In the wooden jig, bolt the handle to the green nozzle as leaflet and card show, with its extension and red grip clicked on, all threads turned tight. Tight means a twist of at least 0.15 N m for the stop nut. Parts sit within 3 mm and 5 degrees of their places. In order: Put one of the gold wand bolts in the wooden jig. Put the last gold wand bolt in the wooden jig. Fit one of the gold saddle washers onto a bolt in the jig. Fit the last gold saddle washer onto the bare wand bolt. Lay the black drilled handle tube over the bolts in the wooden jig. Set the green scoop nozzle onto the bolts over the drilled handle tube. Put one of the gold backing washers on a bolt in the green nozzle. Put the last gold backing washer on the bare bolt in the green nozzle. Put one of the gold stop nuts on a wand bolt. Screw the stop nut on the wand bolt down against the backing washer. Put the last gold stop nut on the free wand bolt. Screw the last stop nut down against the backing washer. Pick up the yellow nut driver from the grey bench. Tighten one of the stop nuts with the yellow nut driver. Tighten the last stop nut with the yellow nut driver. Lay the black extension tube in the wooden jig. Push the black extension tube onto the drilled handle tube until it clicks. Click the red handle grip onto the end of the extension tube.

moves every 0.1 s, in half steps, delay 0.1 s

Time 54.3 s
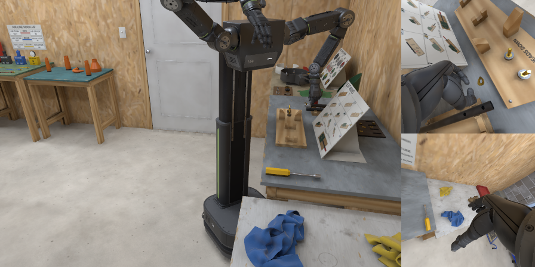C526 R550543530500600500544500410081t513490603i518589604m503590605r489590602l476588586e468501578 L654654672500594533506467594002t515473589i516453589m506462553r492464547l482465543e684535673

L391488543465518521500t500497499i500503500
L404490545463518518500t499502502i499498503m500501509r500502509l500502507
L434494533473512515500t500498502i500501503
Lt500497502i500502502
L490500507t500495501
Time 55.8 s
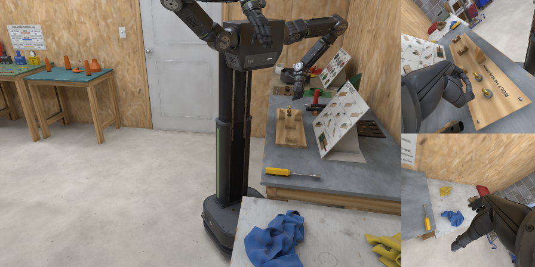C526 R550543530500600500544500410081t513490603i518589604m503590605r489590602l476588586e468501578 L633653679489599509521493597000t514467590i517458592m506463558r492466552l482467547e682546685

L489496503 B481477500
B476471500
B472466500
B468461500
Li500502499 B464456500
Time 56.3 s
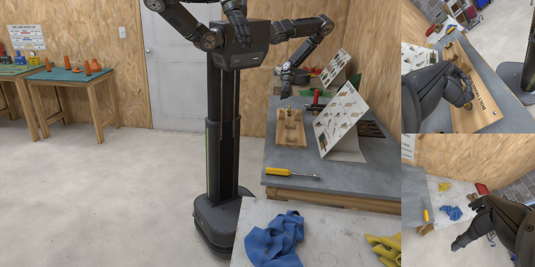C526 R530543535500600500544500410081t513490603i518589604m503590605r489590602l476588586e451502582 L614652684489599509521493597000t514467590i517458592m506463558r492465551l482466547e665546689

Lt500498499 B460452500
B458450500
Li500502498 B457448500
B455446500
B454445500
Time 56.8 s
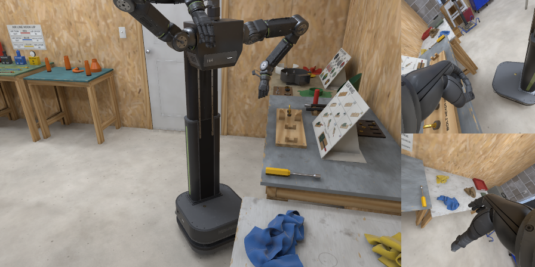C526 R497543543500600500544500410081t513490603i518589604m503590605r489590602l476588586e418501590 L580652692489599509521493597000t514467590i516458591m506463558r492465551l482466547e633546697

B455445500
Lt501499499 B456446500
B457448500
B459451500
B462454500
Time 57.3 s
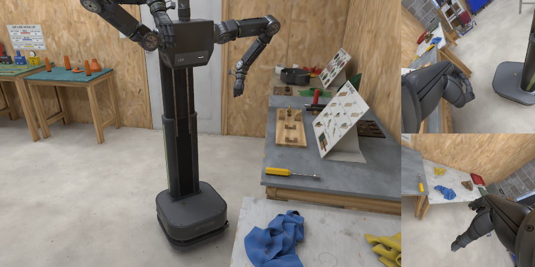C526 R460543552500600500544500410081t513490603i518589604m503590605r489590602l476588586e382501598 L543652701489599509521493597000t515467590i516458591m506463558r492465551l482466547e596545705

Lt500498499 B465458500
B469462500
B473468500
B478474500
B483480500
